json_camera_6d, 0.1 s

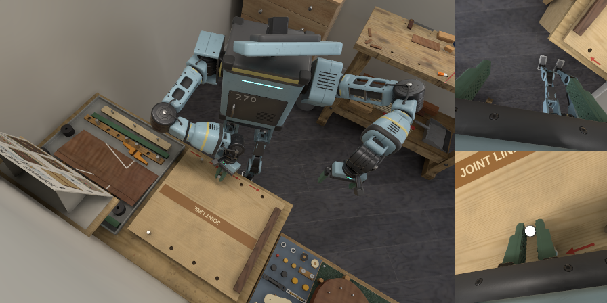R -38 117 1249, -36 70 62, -76 -60 24, 15. L 418 121 1054, -9 47 88, -98 -20 1, 110. Base. Camera 1267, 9 -47 -88
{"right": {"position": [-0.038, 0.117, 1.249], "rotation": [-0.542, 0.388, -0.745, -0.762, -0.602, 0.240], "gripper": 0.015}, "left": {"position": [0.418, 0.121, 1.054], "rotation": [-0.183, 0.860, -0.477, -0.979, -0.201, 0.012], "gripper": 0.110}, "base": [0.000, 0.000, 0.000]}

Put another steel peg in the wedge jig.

{"right": {"position": [0.023, 0.114, 1.259], "rotation": [-0.484, 0.427, -0.764, -0.813, -0.542, 0.212], "gripper": 0.000}, "left": {"position": [0.418, 0.120, 1.054], "rotation": [-0.182, 0.859, -0.478, -0.979, -0.202, 0.011], "gripper": 0.110}, "base": [0.000, 0.000, 0.000]}
